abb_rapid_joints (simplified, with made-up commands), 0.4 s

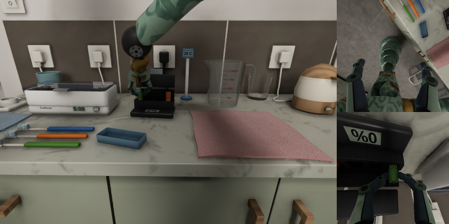R joints -66 136 33 78 72 -39 -4, 531 -368 58, 47 -33 -82, 59 81 1, 10, tips 0 -10 97, 0 11 97. L joints 138 10 -100 79 -48 97 -22, 357 -31 352, 0 0 -100, 0 -100 0, 83, tips 0 50 96, 0 -49 97. Torso joints 368. Camera 101 -66 196, 67 -65 -35, -70 -72 0
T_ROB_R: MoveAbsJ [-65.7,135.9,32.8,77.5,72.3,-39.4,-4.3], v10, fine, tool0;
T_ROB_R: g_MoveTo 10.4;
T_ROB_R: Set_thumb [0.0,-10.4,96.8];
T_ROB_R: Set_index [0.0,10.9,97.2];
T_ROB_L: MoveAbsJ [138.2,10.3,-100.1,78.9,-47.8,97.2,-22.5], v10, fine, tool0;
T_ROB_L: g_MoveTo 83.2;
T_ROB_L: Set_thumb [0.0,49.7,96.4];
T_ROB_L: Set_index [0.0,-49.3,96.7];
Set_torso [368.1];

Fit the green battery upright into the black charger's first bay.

T_ROB_R: MoveAbsJ [-65.7,135.8,32.7,77.6,72.2,-39.4,-4.2], v10, fine, tool0;
T_ROB_R: g_MoveTo 22.8;
T_ROB_R: Set_thumb [0.0,-17.6,96.9];
T_ROB_R: Set_index [0.0,17.6,97.3];
